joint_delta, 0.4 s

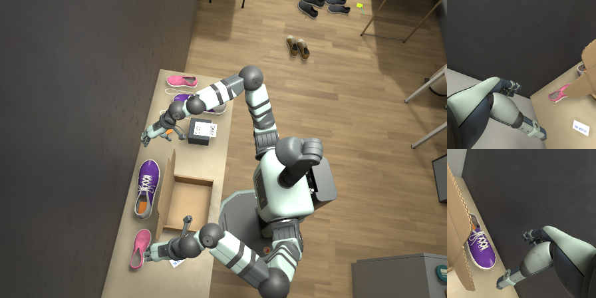R joints 166 28 20 103 29 -27 -25, 528 -236 1245, 0 7 -100, 99 12 1, 81, tips 13 -10 103, 18 89 104, 3 90 105, -11 90 102. L joints 152 30 58 90 71 -21 -33, 528 191 1297, 0 0 -100, -100 0 0, 81, tips 13 10 103, 18 -89 104, 3 -89 105, -11 -90 102. Torso joints 804. Base. Camera 431 290 2364, -14 -38 -91, -99 14 9

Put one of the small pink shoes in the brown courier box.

R487674683524769533335500 L500499500499500499499500 B500500500
